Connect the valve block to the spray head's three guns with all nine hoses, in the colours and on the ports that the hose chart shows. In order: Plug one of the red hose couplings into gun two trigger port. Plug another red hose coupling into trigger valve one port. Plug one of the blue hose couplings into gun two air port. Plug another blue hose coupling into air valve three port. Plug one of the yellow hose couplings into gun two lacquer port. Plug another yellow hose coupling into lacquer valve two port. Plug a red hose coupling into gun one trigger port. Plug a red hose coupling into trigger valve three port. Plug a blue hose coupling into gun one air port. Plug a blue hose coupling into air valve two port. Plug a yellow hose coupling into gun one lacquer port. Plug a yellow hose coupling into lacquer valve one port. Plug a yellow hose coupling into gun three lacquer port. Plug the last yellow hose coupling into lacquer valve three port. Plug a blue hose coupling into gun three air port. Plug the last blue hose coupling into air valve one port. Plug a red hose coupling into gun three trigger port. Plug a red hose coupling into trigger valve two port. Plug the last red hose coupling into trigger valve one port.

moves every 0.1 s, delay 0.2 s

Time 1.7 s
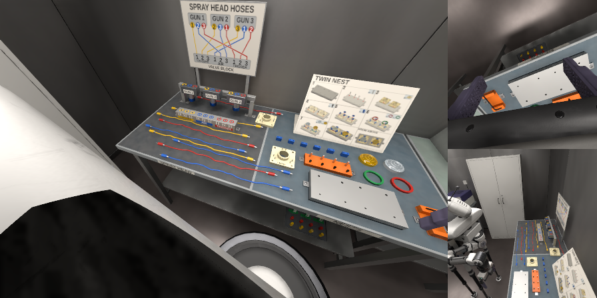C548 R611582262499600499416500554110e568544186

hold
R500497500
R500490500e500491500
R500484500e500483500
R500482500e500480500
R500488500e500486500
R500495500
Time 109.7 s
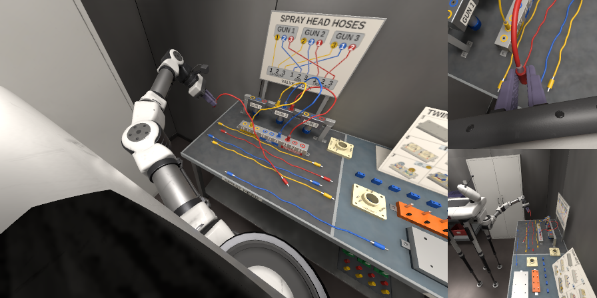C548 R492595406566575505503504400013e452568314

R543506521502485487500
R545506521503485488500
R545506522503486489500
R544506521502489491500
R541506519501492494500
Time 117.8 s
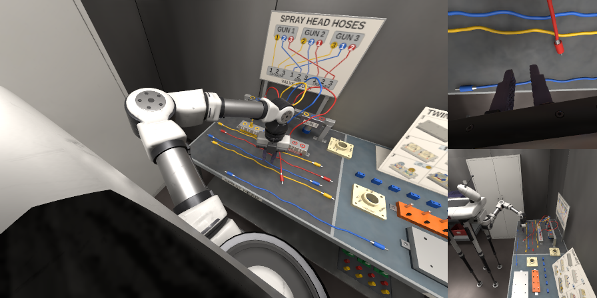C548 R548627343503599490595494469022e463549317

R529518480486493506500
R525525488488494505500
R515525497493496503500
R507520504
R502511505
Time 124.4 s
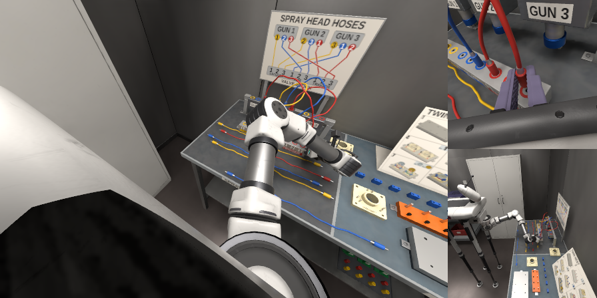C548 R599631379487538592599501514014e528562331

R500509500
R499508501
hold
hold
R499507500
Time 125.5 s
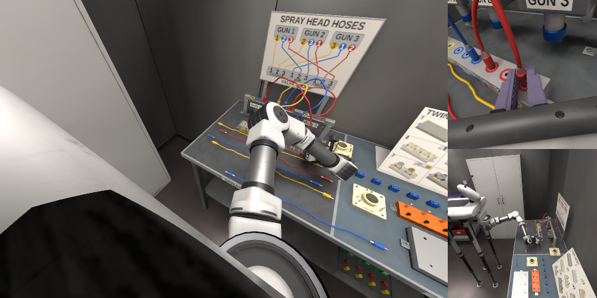C548 R599635379487536593599500514014e530566332

hold
R499507500
R499498500
R499497500
R499496500
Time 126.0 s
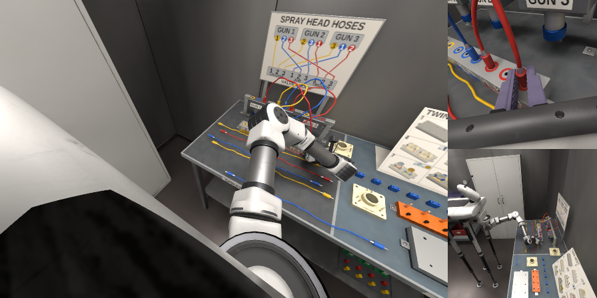C548 R599635379487536593599500514014e530567332

hold
hold
R499498499
R499500499501500500510
R499501499501500500509
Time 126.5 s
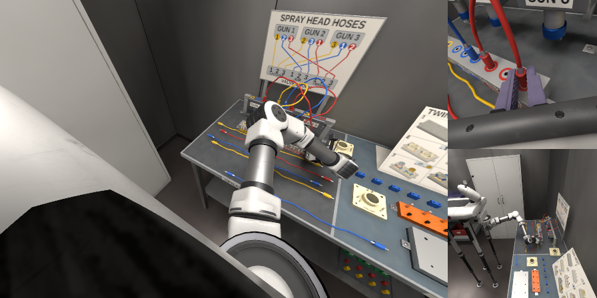C548 R599635378487539591599500513014e529565331

hold
hold
R501500498
R502497489
R503494477
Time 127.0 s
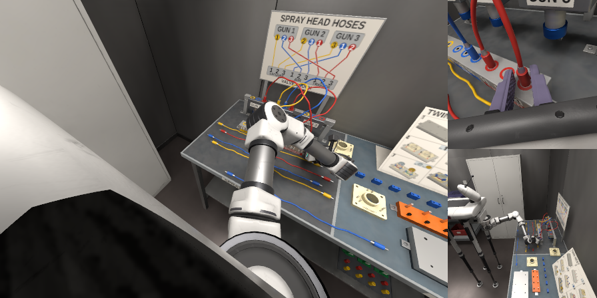C548 R599635378488538592599500513023e529566331

R503489465499501502500e505488497
R500483460497502503500e504483496
R491478469494504507500
R481476483491507511500
R476474493489508512500
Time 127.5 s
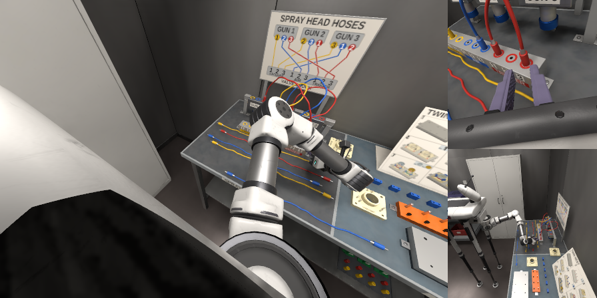C548 R599629363489540591599504511023e531562330

R475475496488508513500
R476476497489508513500e461479497
R476477497489509512500e456495500
R474477499489509512500e455499499
R473478499489509512500e457499497
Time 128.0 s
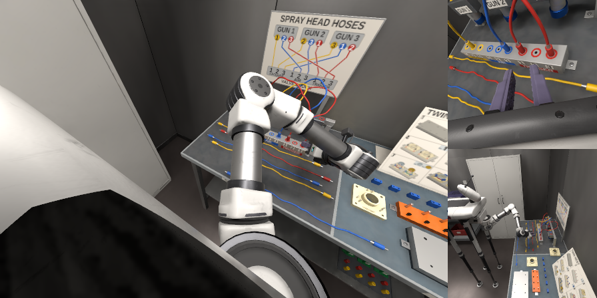C548 R587616359491554583596527492023e514546329

R472480499489510512500e458500495
R469482500490510512500e457503494
R466484502490511511500e455507492
R465486503490511510500e455503488
R463488503490512510500e455496482
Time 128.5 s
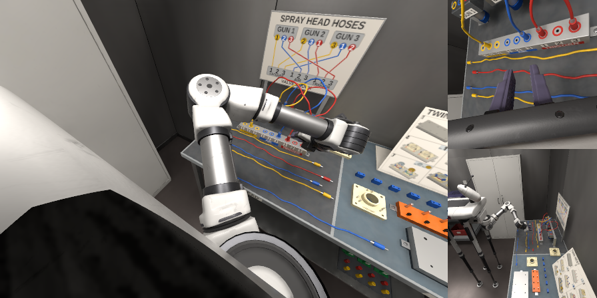C548 R570604359493569572583544466023e485547326

R461490504490513509500e454504481
R459493505490513509500e455516483
R457495507490513508500e455514479
R456497508490514508500e458509475
R455498508490514507500
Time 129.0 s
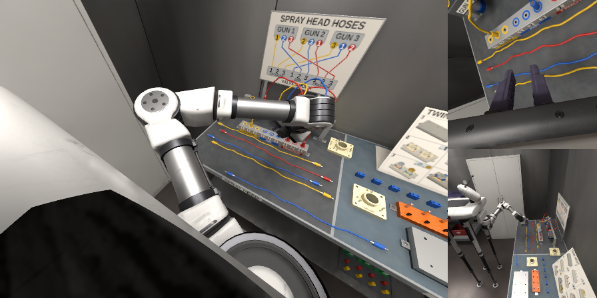C548 R551599361495579561566548442023e466550318

R455500508490514507500
R454502509491515506500
R454503510491515506500
R455504511491515507500
R457506513491515508500
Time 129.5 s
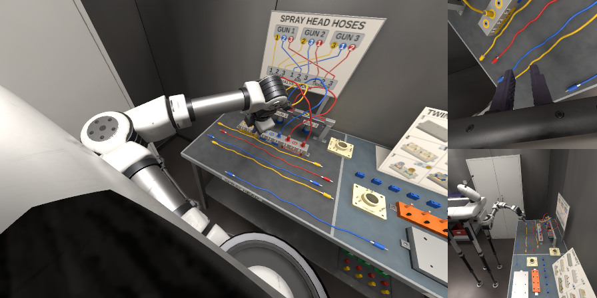C548 R526599366500588547541543420023e445555304

R458508514491514508500
R460510515492514509500
R462512517492514510500
R465514519493514511500
R468515521494514511500
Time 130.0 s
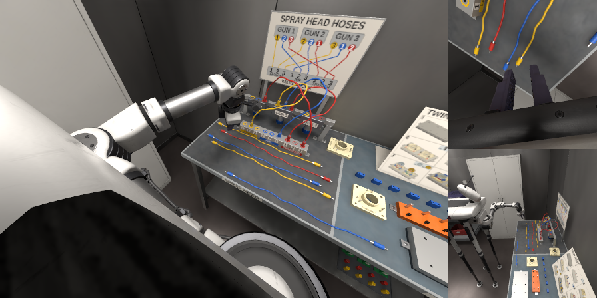C548 R504603373496594533512533406023e437558296

R471517522494513511500
R474519523495513512500
R478521525496513513500
R480523527497512514500
R483524527497512514500
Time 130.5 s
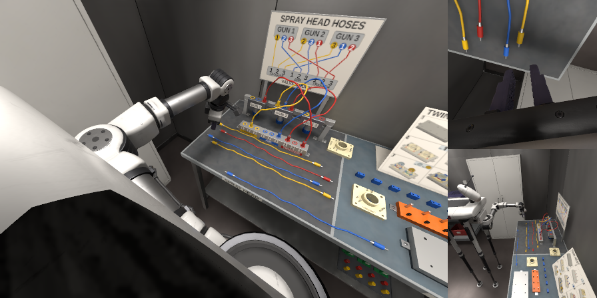C548 R487613385483596524482521404023e440560299

R484524528497512514500
R485525528498512513500
R487528527498512513500
R492533522498511512500
R498536516499509510500
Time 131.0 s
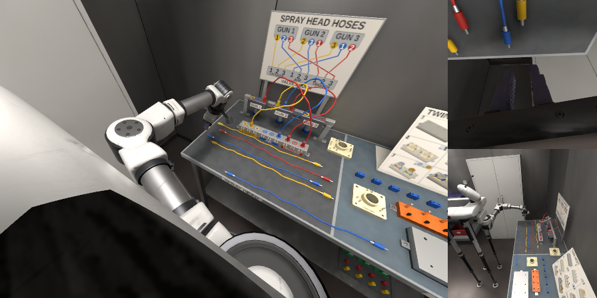C548 R478626400465591525457508410023e448562309

R503531507500505506500
R506523500500502502500e502514503
R505511498
R502504498
hold
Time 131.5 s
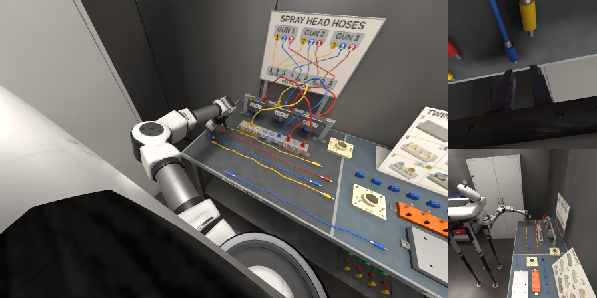C548 R478641405457586527447500415023e454570316

hold
R506504501500501499500
R511509501
R511512501500501500500
R507512501500501500500
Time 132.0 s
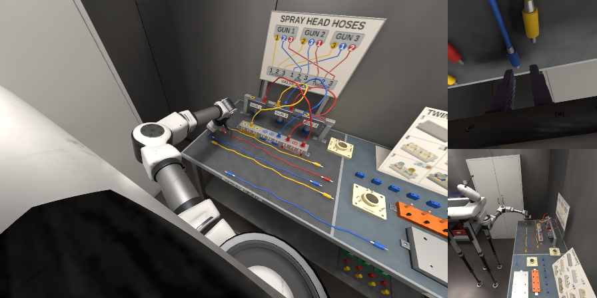C548 R480643405458587527446501416023e454571316

R503511500
R501510500
R500506500
hold
hold
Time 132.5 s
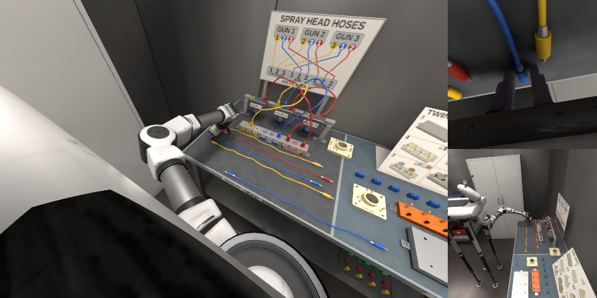C548 R483648405459587528446501416023e456574317

R500500500500500500478
hold
hold
hold
hold
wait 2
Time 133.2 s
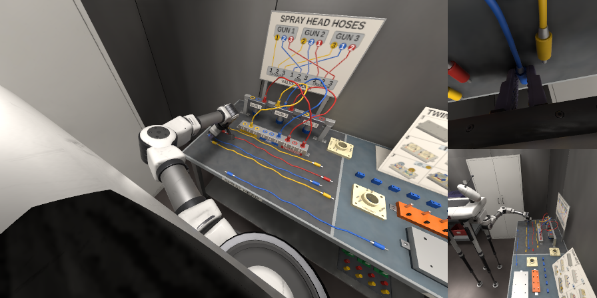C548 R483649405459587528446501416014e456574317

hold
R499488501500500499500
R497475504500500497500
R494469509499498491500
R492472513498497486500
R492478516498497483500
R492484517498496481500
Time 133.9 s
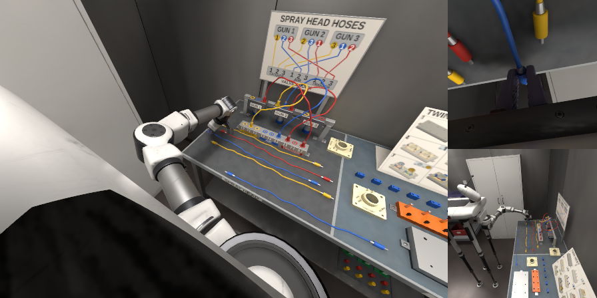C548 R481640407464589527447503416013e455571316

R493487517498496481500
R495487516499496481500
R498487516499496481500
R501489515499495481500
R506491515500494482500
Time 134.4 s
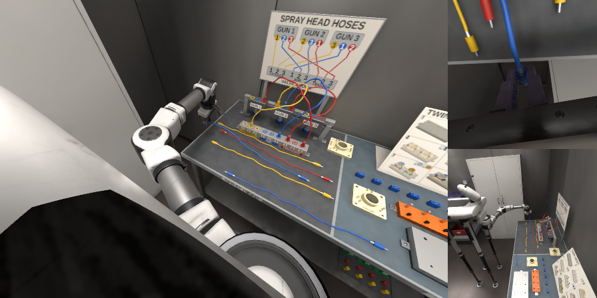C548 R477631415494598521456516412013e454573316

R510491514500494482500
R516492514500494482500
R520493513500493482500
R526495512501492483500
R529496511501492483500
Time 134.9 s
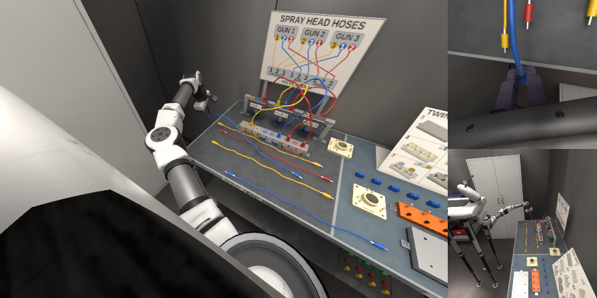C548 R482625424528594521475529407013e462578322

R532496511501492483500
R534496510500491482500
R534493508499491483500
R532490507499491483500
R530485505498491483500
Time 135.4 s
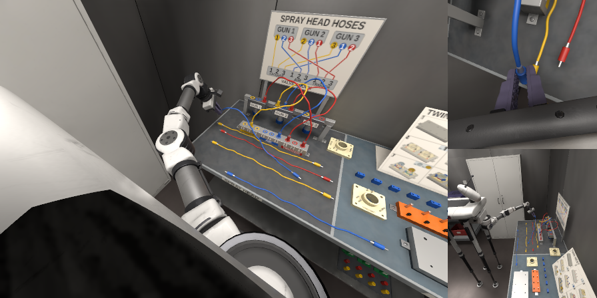C548 R497623429550582527498533406013e465583323

R528483504496490483500
R526478502495491484500
R525476500494492484500
R523473499493492484500
R523472500492492484500
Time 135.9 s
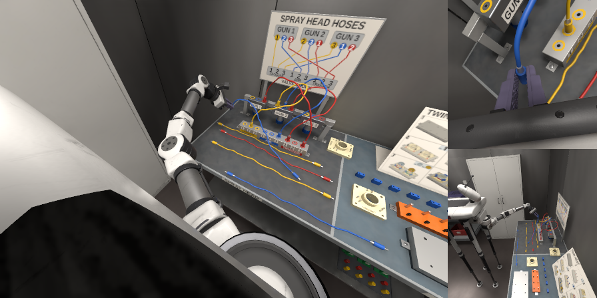C548 R513615432568566533523524406013e465587323

R528474503492492486500
R534480506494494489500
R537489511497496493500
R537498515498498496500
R537502517
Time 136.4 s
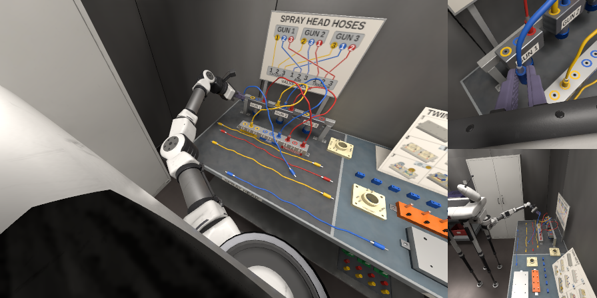C548 R528601433578551536540503408013e467587324

R536504517
R530504514
R522502510
R511501505
R504500502
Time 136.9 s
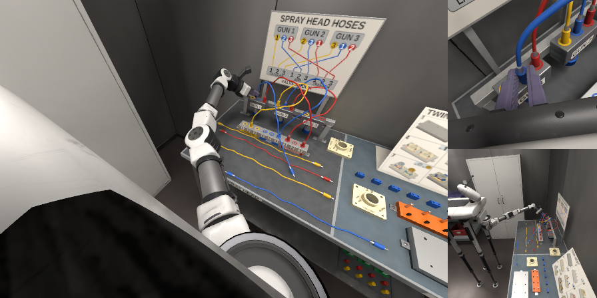C548 R547602441579549536541500409013e485584331

hold
hold
hold
hold
hold
hold
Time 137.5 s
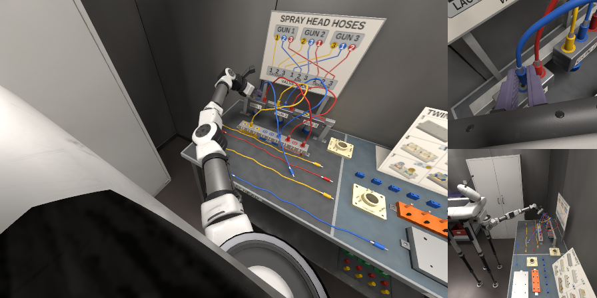C548 R550602442579549536542500409013e489583332

hold
R499503504
R499506507501500500500
R500508505
R500508502
R500508500
R500508500
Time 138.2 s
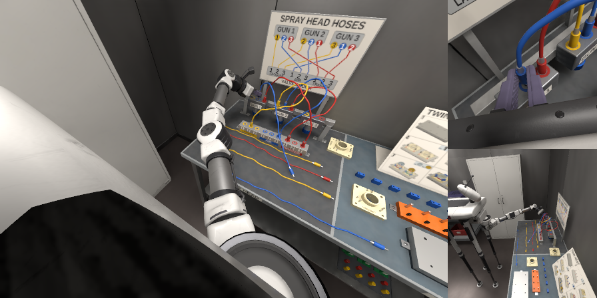C548 R549604444579549537541501409013e492583333

hold
hold
hold
R500508500
R500511500
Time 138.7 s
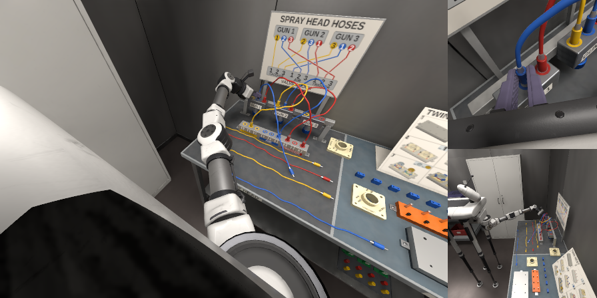C548 R549606444580548537541501409013e493584333

R500512500
R499514500
R500516501
R500518501
R500516501
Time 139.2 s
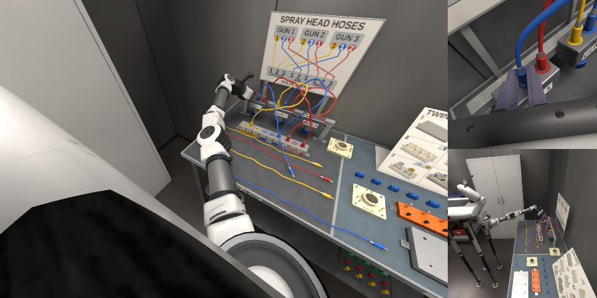C548 R550607445580547538542502409013e492586333

hold
hold
R500506500
R500499500
R500497500
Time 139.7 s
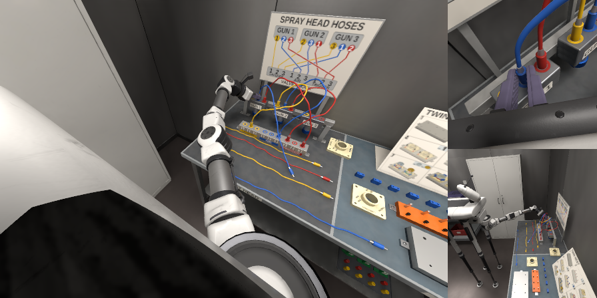C548 R550608445580546537542502409013e493586334

hold
hold
R499496500
hold
hold
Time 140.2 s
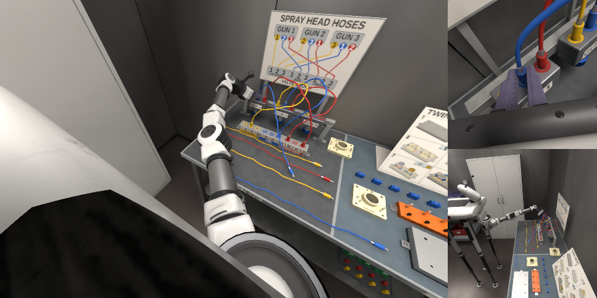C548 R550608444579549537542501409013e492585333

R499498500
R499500500500500499510
R499500500500500499509
hold
hold
R498501499
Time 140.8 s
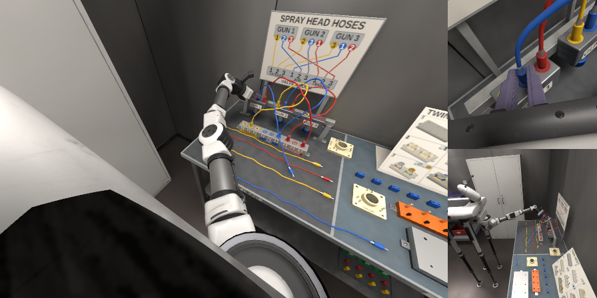C548 R550608444579549536541500409013e493585333

R490499495
R478496489
R465495484499499500500
R458499480497498500500
R457513481493496500500
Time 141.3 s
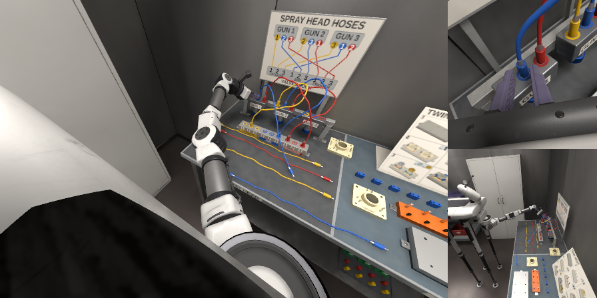C548 R543606441579549537542500409022e481587330

R461529482488494500500
R466539483485493500500
R470540481485492501500
R478534475484491501500
R486527468484490500500
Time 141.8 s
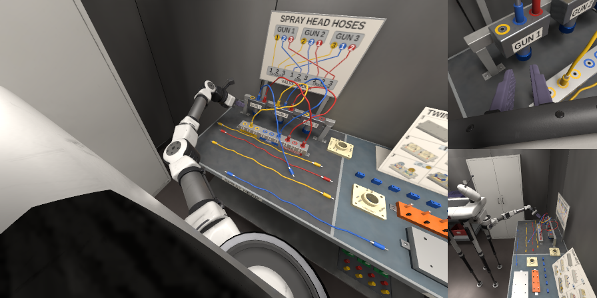C548 R524616432576554536550487414022e466593322

R495520461484490500500
R502515455484489501500
R508508451485489501500
R512504449485489500500
R516501449486489500500
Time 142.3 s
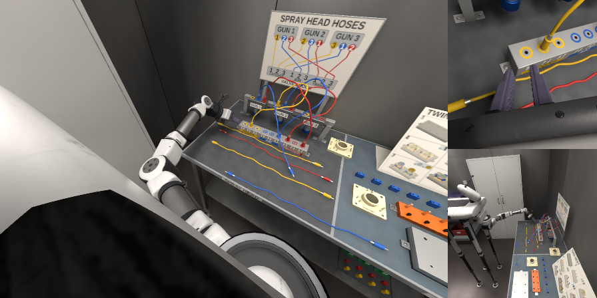C548 R518630411568566532566463435022e446598306

R519500449486490501500
R521498450486490501500
R523498451485490502500
R527499453485490504500
R529499455485490505500e502473506
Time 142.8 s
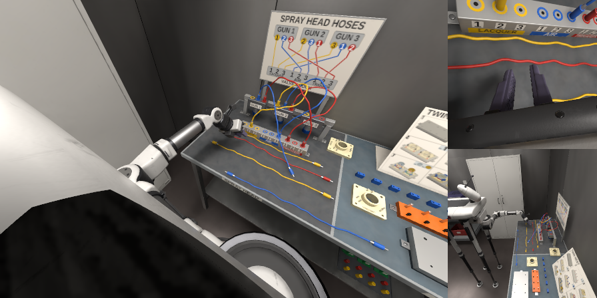C548 R526631387562573528576451458022e437591297

R531500459485490506500
R532500463485491507500
R533500466485492508500
R534500469485492509500
R535500472485492510500
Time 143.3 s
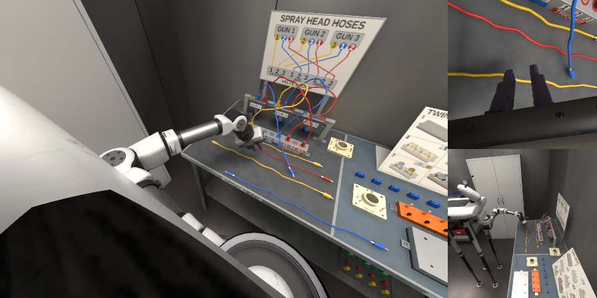C548 R542630363551585517586451487022e439576301

R535501476486493511500
R536501478486494511500
R536501478486494511500
R536501478486494511500
R535503480486494510500
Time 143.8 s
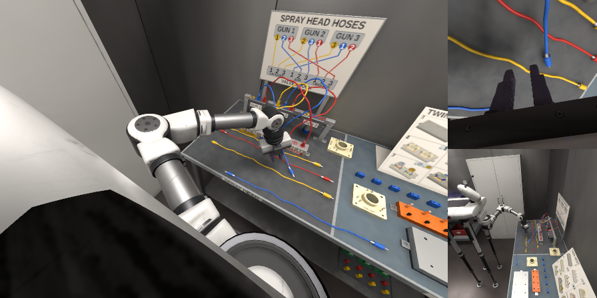C548 R561631349532595498594468511022e458564317

R532511486487494509500
R527519492489495508500
R516521500494498505500
R505519506498499502500
R500511505
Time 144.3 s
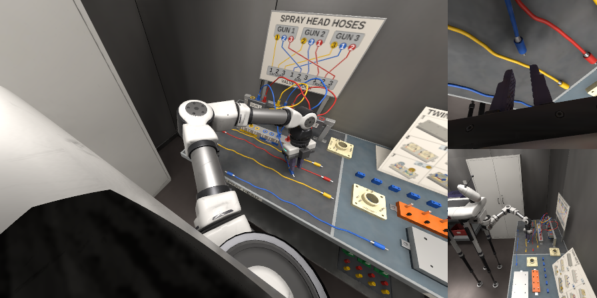C548 R578636340516596477596490526022e483564330

R500504502
hold
hold
R499500501503499502500
R499500501507498504500
